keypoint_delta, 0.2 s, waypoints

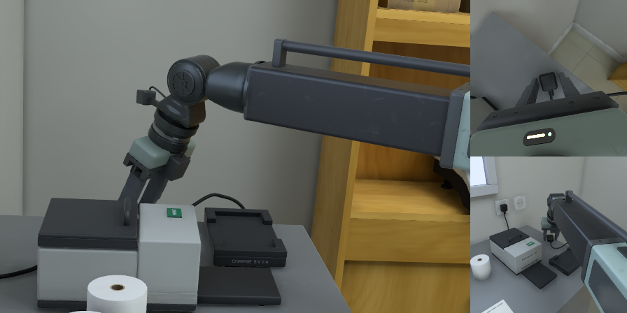R -131 423 1147, -35 91 21, 53 0 85, 50. Camera 455, 2 27 96, 100 -8 0

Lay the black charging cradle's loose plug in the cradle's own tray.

R500500500513501521487501479
